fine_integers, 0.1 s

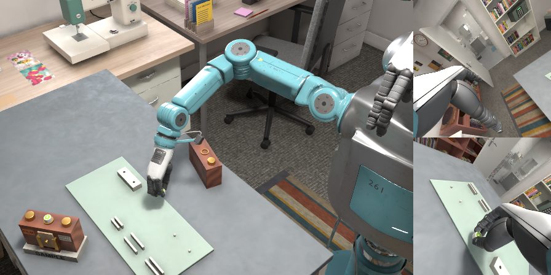R 473 -528 62, 1 0 -100, 97 22 1, 10, tips 15 31 124, 24 55 126, 7 57 125. L 438 7 613, 11 0 -99, -99 0 -11, 96, tips 15 12 123, 21 -106 124, 4 -106 125. Base. Camera 1042 165 1048, -56 -50 -66, -67 75 -1
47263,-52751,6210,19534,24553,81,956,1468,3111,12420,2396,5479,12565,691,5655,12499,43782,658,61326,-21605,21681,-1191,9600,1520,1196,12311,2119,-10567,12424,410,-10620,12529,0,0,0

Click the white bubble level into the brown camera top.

42219,-52642,8354,20328,23893,220,0,1818,5560,11520,2096,4129,12015,591,4555,11949,43718,693,61357,-21603,21680,-1207,9600,1520,1196,12310,2119,-10567,12424,410,-10620,12529,0,11,0
